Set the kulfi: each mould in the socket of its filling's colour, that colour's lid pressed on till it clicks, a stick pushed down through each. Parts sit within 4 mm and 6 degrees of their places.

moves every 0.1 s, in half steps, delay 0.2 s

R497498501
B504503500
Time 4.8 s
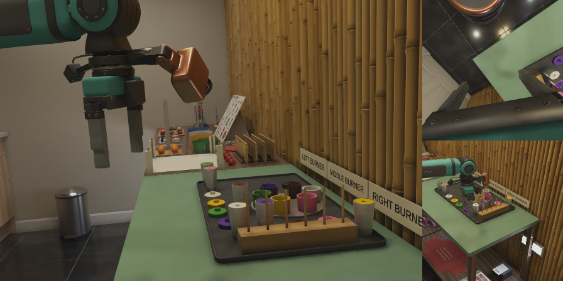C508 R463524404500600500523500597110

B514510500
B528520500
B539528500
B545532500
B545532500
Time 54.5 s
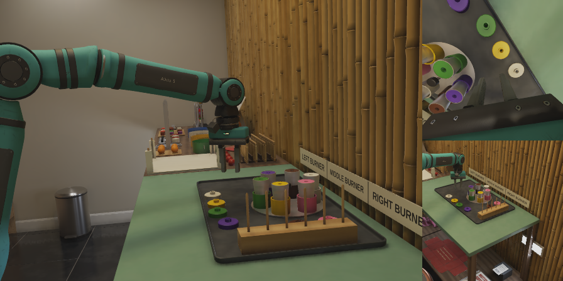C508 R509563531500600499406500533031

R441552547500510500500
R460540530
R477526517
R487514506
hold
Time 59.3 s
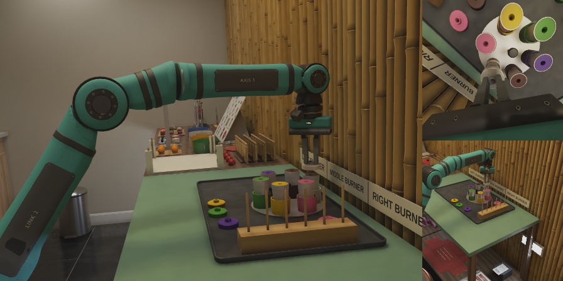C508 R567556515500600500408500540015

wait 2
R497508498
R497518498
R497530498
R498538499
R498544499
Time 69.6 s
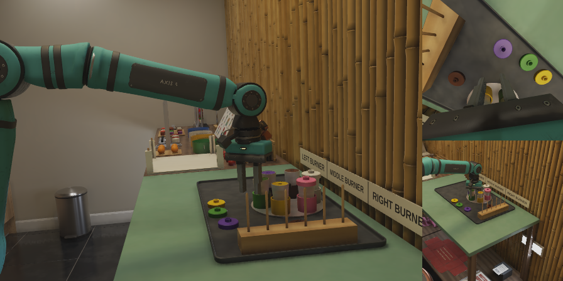C508 R521566486500600500417500555031

R457530487
R478520494
hold
hold
R497498498
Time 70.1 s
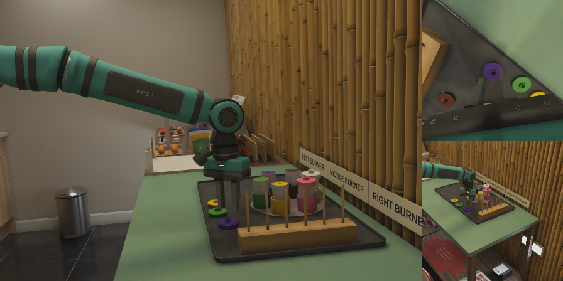C508 R506575482500600500417500555031

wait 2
R498506499
R498516499
R498528499
R498534499
R498530499
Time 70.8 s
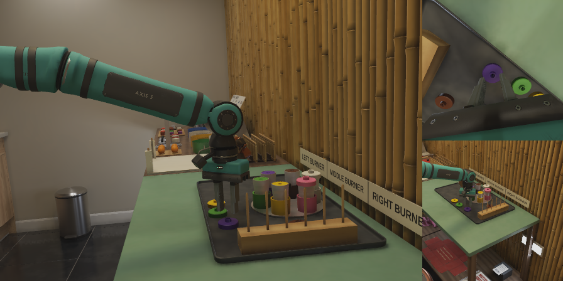C508 R506576482500600500417500555031

R498524499
R498514499
hold
hold
R498498499500500500479
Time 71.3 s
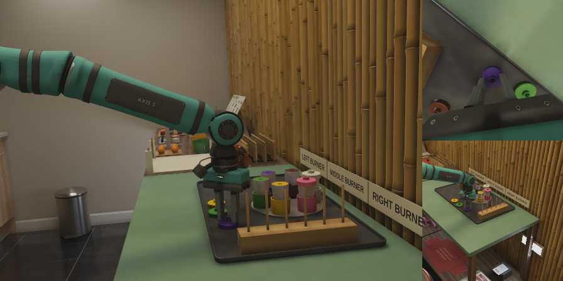C508 R506582482500600500417500555031

hold
hold
hold
R498496499
R498484499500500500494
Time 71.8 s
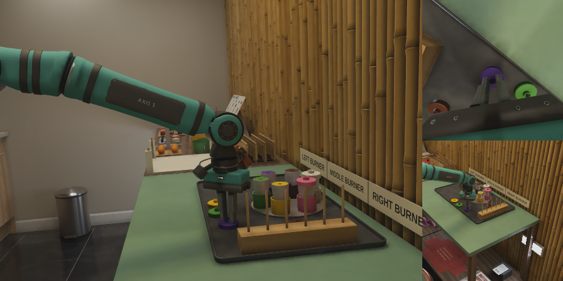C508 R506582482500600500417500555016

R501464503
R509432517500506500500
R521406532500514500500
R538396558500524500500
R554402579500532500500
R569418597500536500500
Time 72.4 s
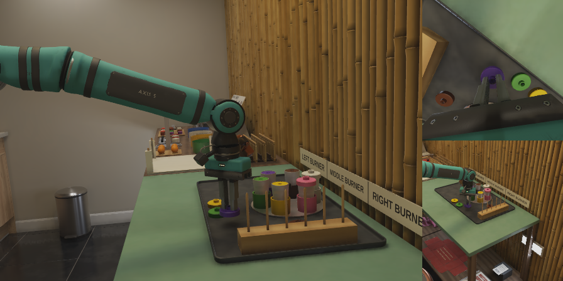C508 R507575484500600500418500557016

R576432610500536500500
R582444615501538498500
R582450618501538498500
R582458618501538498500
R581464617501536498500
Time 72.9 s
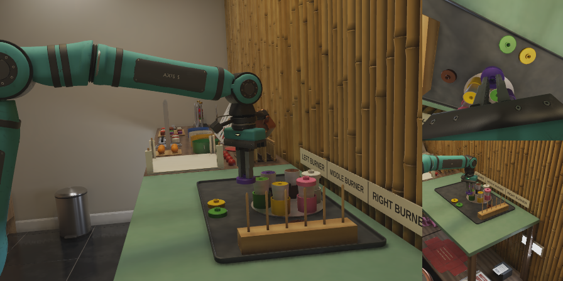C508 R520560501499600499432500574016

R574478609501534498500
R562492593500528500500
R543506566500520500500
R526514540
R512512519
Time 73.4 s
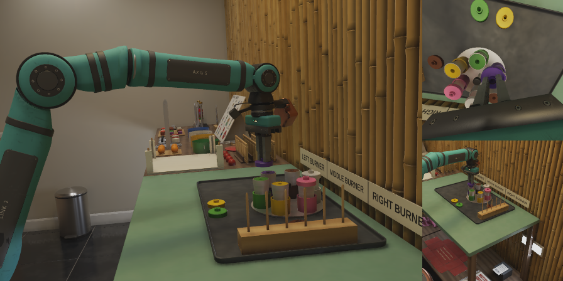C508 R536554524500600499453500588016

hold
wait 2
R498498499
hold
hold
R497508498
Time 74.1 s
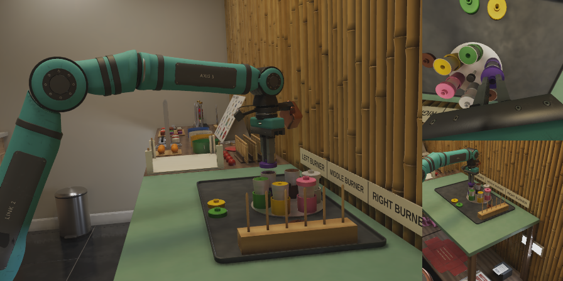C508 R538556528500600499456500590016

R497520498
R497532498
R498538499
R498542499
R498546499
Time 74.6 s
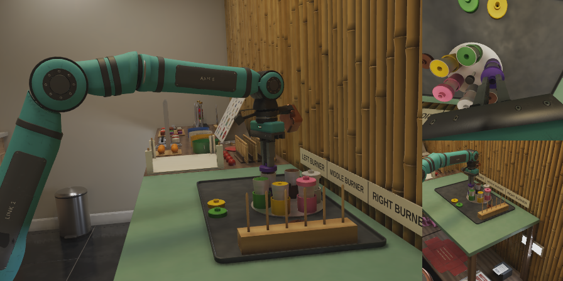C508 R538560528500600499455500590016

R497542498
R498544499
hold
R500546500
hold
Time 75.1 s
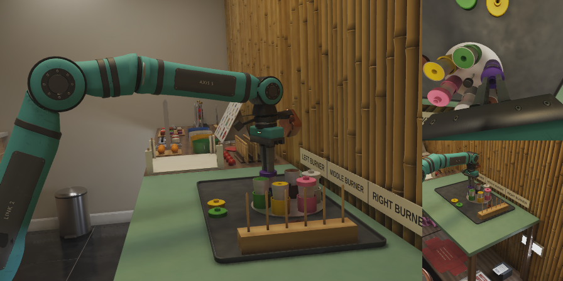C508 R538563528501600500455500590016

hold
R500522500
R500504500499500502515
R498500499
R498500499
hold
R497498498
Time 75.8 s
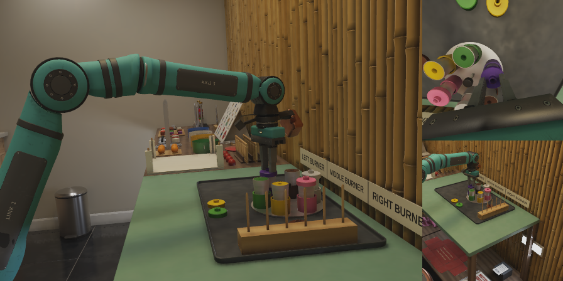C508 R539563528499600500455500590029

R493486496
R486474492
R459464475
R431464456
R404482438
R389504428
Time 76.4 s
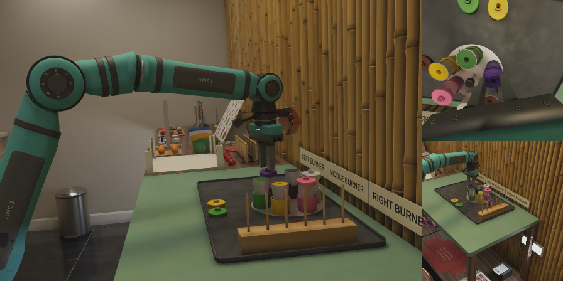C508 R537561527500600499455500590031

R384526425
R384538425
R386548426
R390554430
R404556438
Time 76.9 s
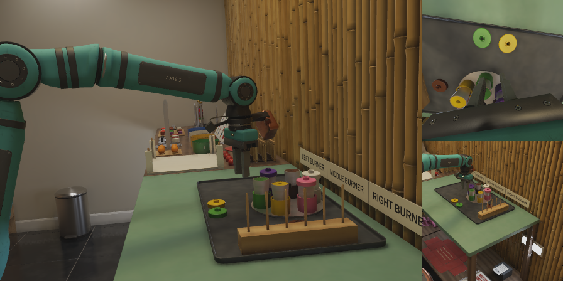C508 R516563513500600500455500590031

R422556451
R448548466
R468538479
hold
R491510495
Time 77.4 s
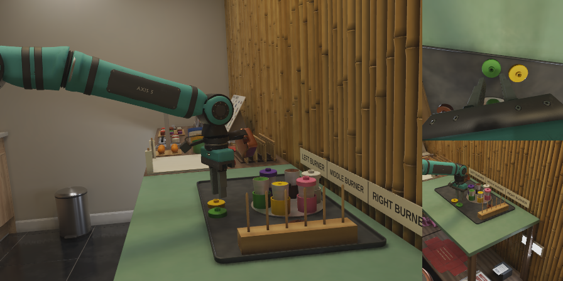C508 R500573503500600500455500590031

hold
hold
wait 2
R498506499
R498516499
R498528499
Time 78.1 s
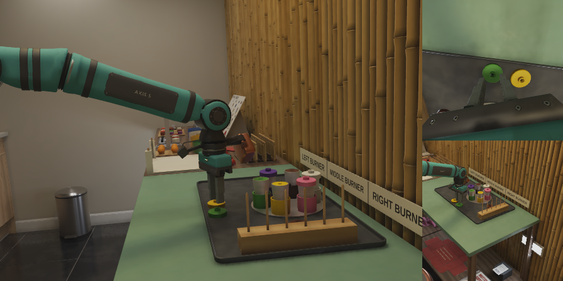C508 R499576502500600500455500590031

R498534499
R498532499
R498524499
R498514499
hold
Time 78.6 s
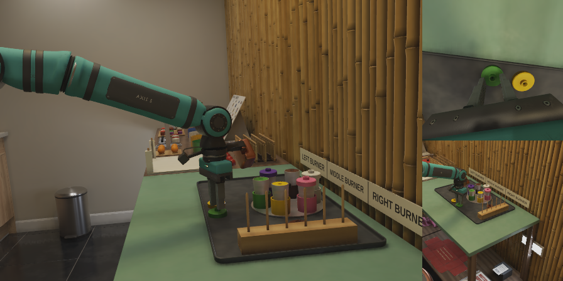C508 R499580502500600500455500590031

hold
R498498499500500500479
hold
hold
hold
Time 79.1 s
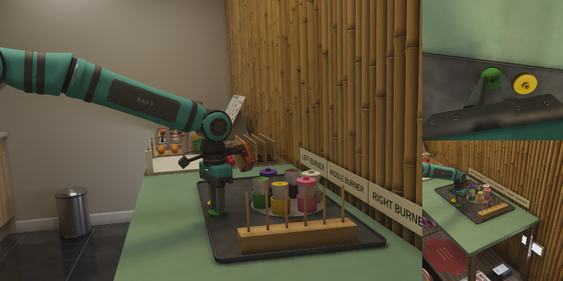C508 R499582502500600500455500590021

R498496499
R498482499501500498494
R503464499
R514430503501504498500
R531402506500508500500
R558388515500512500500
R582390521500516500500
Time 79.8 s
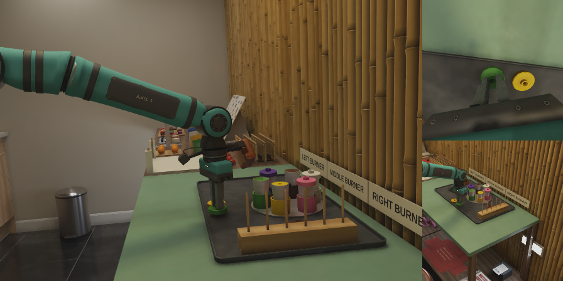C508 R500579503500600500456500590016

R606406528500518500500
R618424531500520500500
R617444530500518500500
R604462527500516500500
R578482521
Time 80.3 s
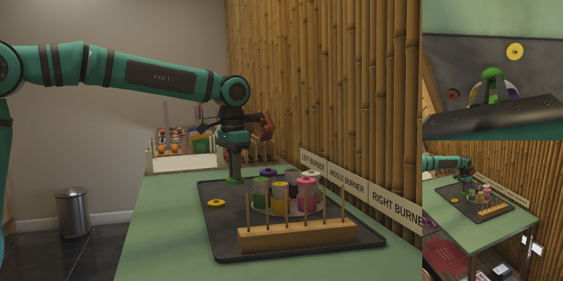C508 R515560507500600500465500594016

R552496514
hold
R512502502
hold
R500498500
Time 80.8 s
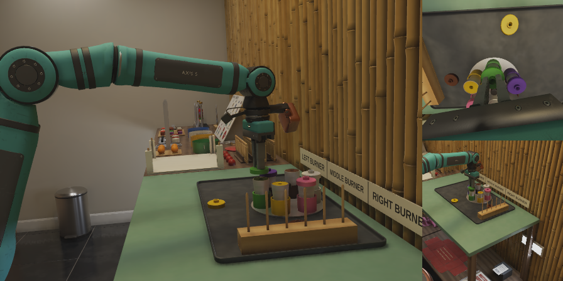C508 R530556511500600500471500596016

hold
hold
R497508498
R496520500
R497532498
R497538498
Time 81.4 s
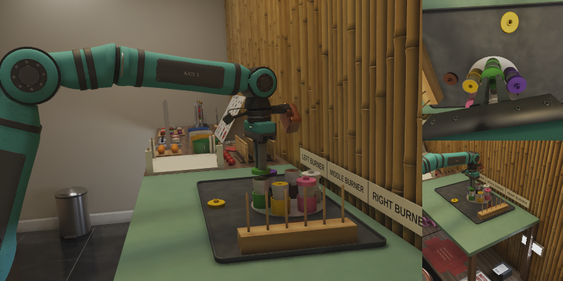C508 R531557511500600500471500596016

R498542499
R497546498
R498542499
R497544498
hold
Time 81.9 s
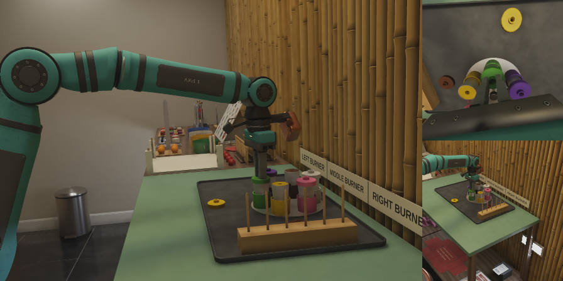C508 R531563511500600500471500596016

hold
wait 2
R498522499
R498504499499500502515
R497500498
R497498498
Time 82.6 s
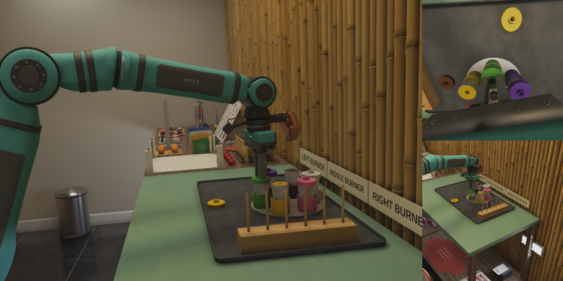C508 R531563511500600500471500596016

hold
R497496498
R496484500
R487470502
R462458510
R429458519
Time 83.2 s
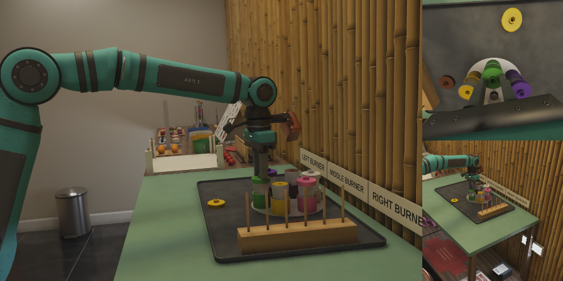C508 R531563511500600500471500596031

R398486529
R382518534
R378550536
R381568536
R398574529
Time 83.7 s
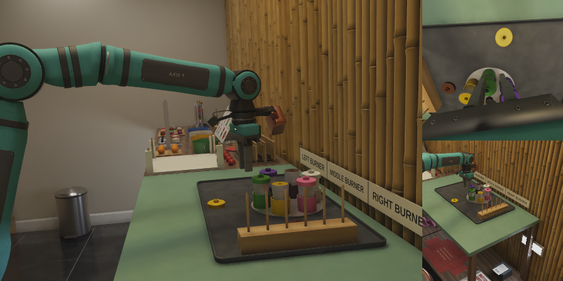C508 R519559515500600500471500596031

R418572522
R445560515
R467544509
R484526504
hold
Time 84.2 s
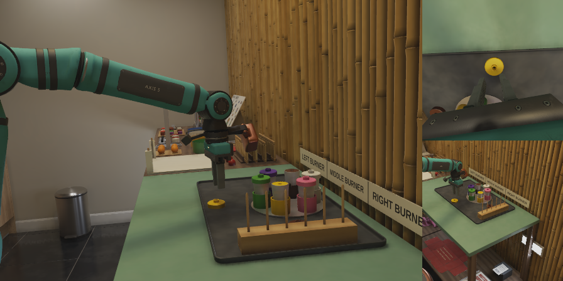C508 R500572520500600500471501596031

hold
hold
hold
R498506499
R498516499
R497528498
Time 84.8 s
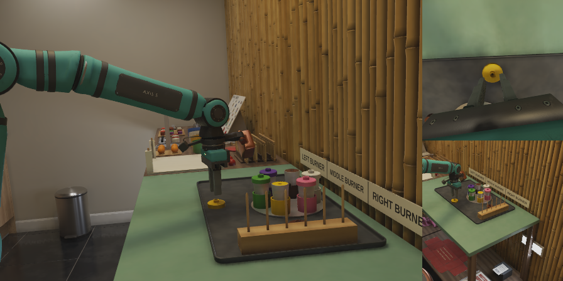C508 R499576521500600500471500596031

R497534498
R497532498
R498524499
R498514499
hold
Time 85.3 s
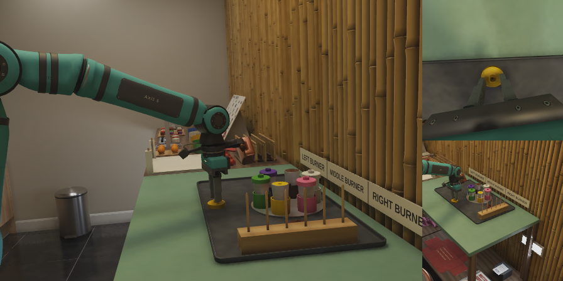C508 R498580521500600500471500596031

hold
R498498499500500500479
hold
hold
hold
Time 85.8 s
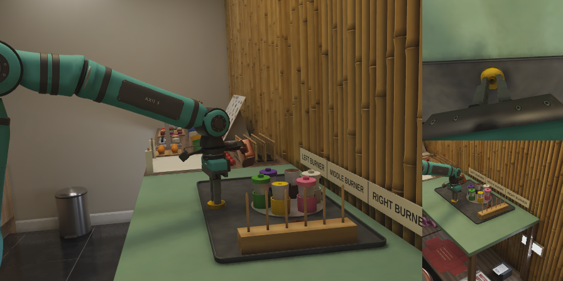C508 R498582521500600500471500596016

R498496499
R498484499500500500494
R499464497
R506428494
R514398487
R537384475
R561386461
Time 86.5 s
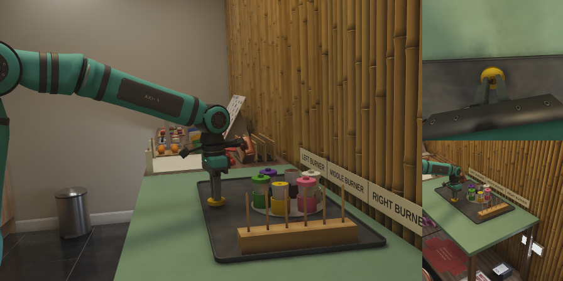C508 R499579521500600500471500596015

R587402448
R605418438
R615434432
R619448428
R623460425
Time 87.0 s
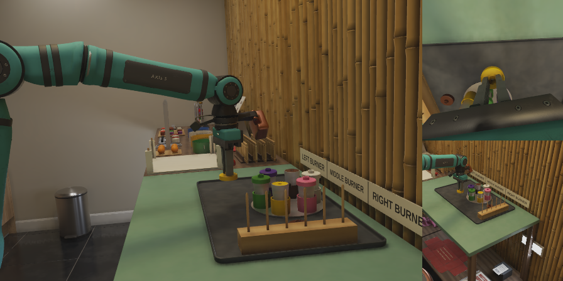C508 R510559514500600500471500596015

R622472427
R609492433
R591510446
R561522461
R533526478
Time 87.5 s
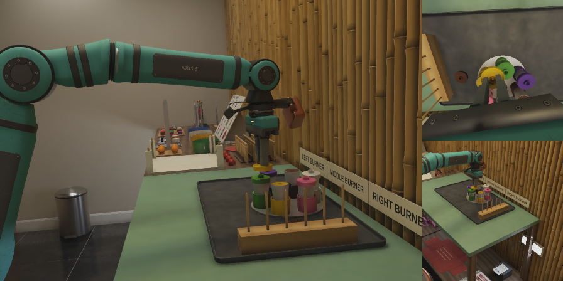C508 R531552502499600500471500596015

R514518487
hold
R499502497
hold
hold
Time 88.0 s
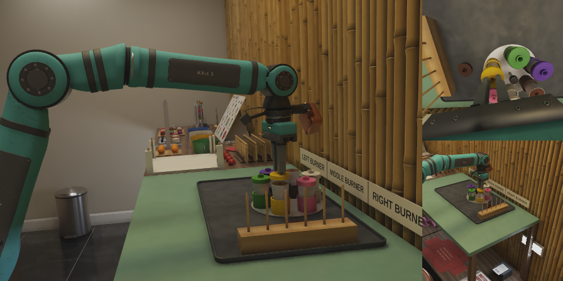C508 R542556496500600500471500596015

hold
R498508499
R497520498
R497530498
R497538498
R498542499
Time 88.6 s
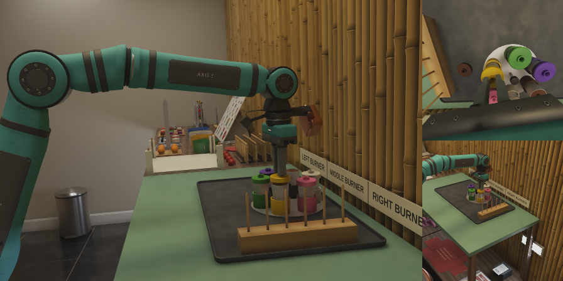C508 R542558496500600500471500596015

R498546499
R498546499
R498550499
hold
hold
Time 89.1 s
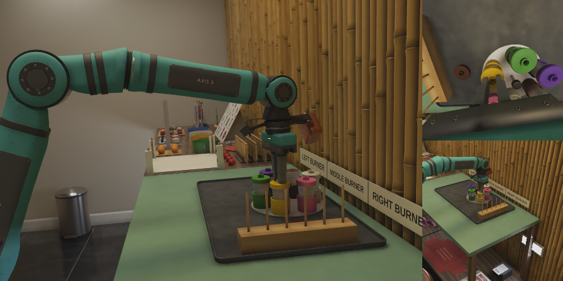C508 R541563496501600500471500596016

hold
hold
R500522500
R498504499499500502515
R498500499
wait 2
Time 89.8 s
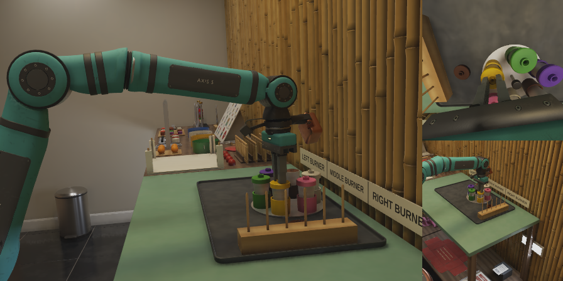C508 R542563496500600500471500596021

R497498498
R497486498
R499472493
R505454471
R512448442
R520474412
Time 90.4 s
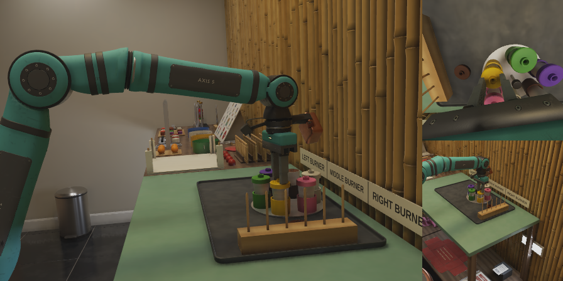C508 R542562496500600500471500596031

R524510394
R525548392
R524572401
R518582425
R511582449
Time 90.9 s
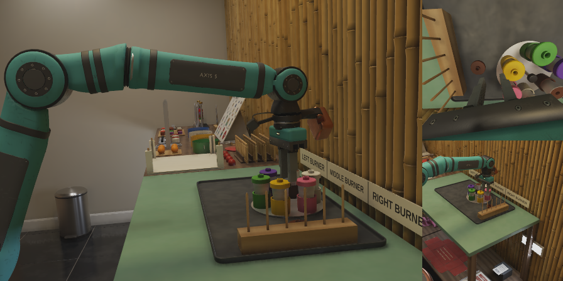C508 R545559482500600500471500596031

R503564470
R500546484
R498524492
hold
R499502497
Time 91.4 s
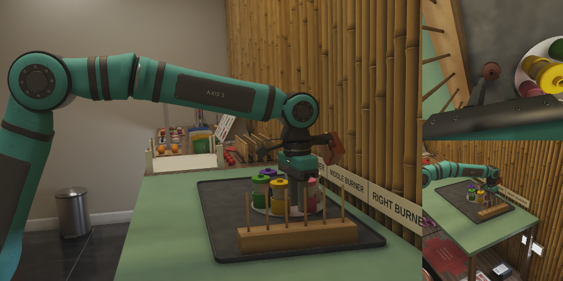C508 R548574472500600500471500596031

hold
hold
R498506499
R498516499
R498528499
R498536499
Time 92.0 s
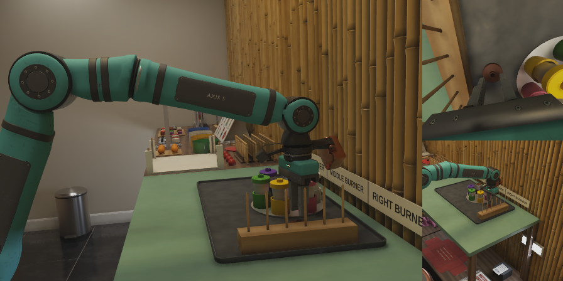C508 R548576471500600500471500596031

R498532499
R498524499
R498512499
hold
hold
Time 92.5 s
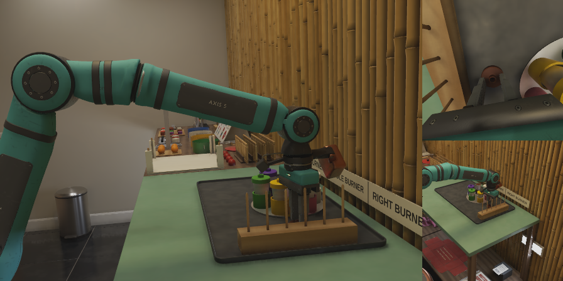C508 R548582471500600500471500596031

R498500499500500500478
hold
hold
hold
R498496499
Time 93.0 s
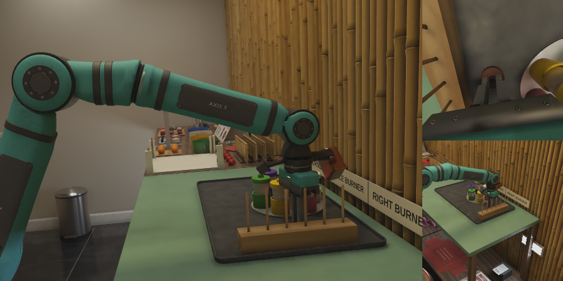C508 R548582471500600500471500596016

R498484499
R498464499500500500504
R497428501500494500500
R497396505501488498500
R501376526501480498500
R505374551500474500500
R509392586500472500500
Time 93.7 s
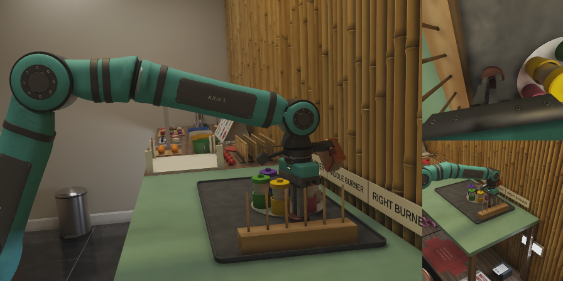C508 R548575472500600500469500595016

R513416611500470500500
R515442631500468500500
R517460641502468501500
R518474646502468501500
R518480646502468501500
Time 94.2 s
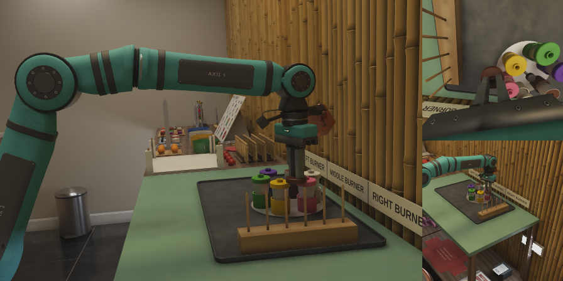C508 R550557484500600499455501589016

R518486646500468500500
R517492643500468500500
R515502631500472500500
R512512608503476499500
R508520576
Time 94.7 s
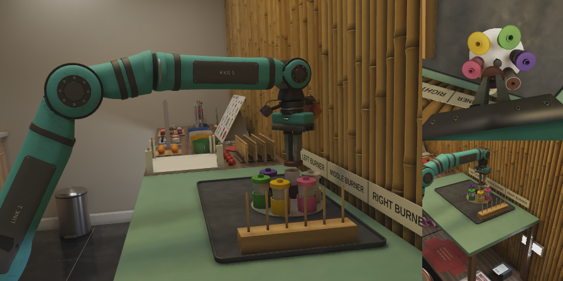C508 R554552512500600499437500578016

R502522545
R500516521
R500508509500498500500
hold
hold
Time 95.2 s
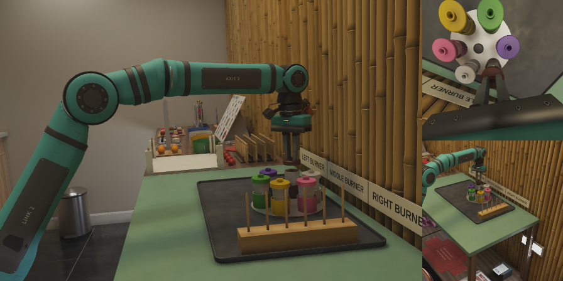C508 R556556529500600500428500569016

hold
R497496498
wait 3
R498508499
R498518499
R498532499
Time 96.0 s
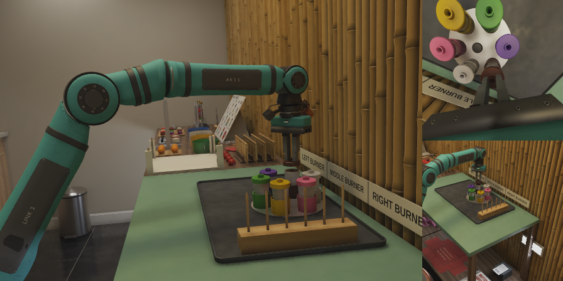C508 R556557530500600500427500569016

R498538499
R497544498
R497546498
R497542498
R498544499
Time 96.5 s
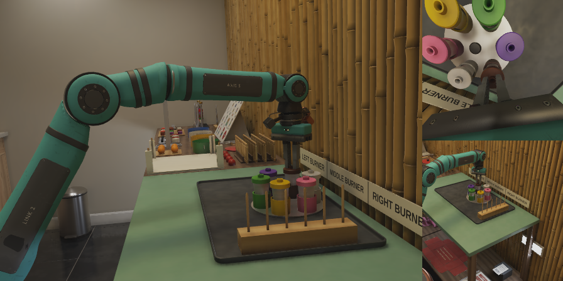C508 R556563530500600500427500569016

R498546499
hold
hold
R498546499
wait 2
R498524499
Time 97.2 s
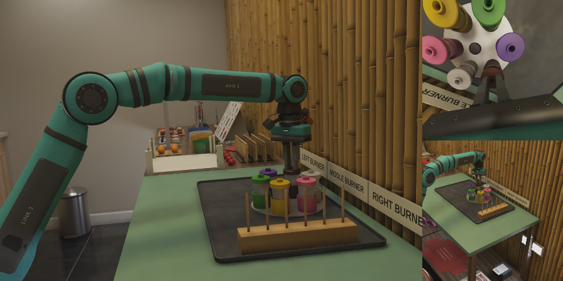C508 R556563530501600500427500569016

R498504499499500502515
R498500499
hold
hold
R497496498
R496482495
